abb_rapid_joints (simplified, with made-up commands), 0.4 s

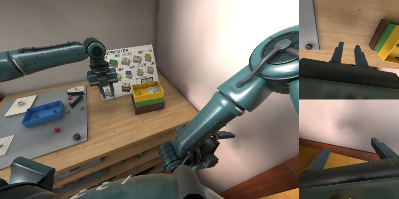R joints 108 -13 -139 118 -92 106 -101, 352 -171 93, 48 -82 -33, 38 -15 91, 110. L joints 98 61 -96 101 94 -90 72, 462 316 143, 0 1 -100, 54 -84 0, 30. Torso joints 353. Base. Camera 110 22 487, 72 19 -67, 26 -97 0
T_ROB_R: MoveAbsJ [108.5,-12.6,-139.2,118.1,-92.3,105.7,-100.8], v10, fine, tool0;
T_ROB_R: g_MoveTo 110.0;
T_ROB_L: MoveAbsJ [98.2,60.9,-96.4,100.5,93.7,-90.1,72.5], v10, fine, tool0;
T_ROB_L: g_MoveTo 29.8;
Set_torso [352.7];
Set_base [0.0,0.0,0.0];

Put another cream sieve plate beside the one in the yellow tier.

T_ROB_L: MoveAbsJ [96.9,78.3,-95.6,108.5,91.6,-91.0,63.9], v300, fine, tool0;
Set_base [-0.1,0.0,0.0];
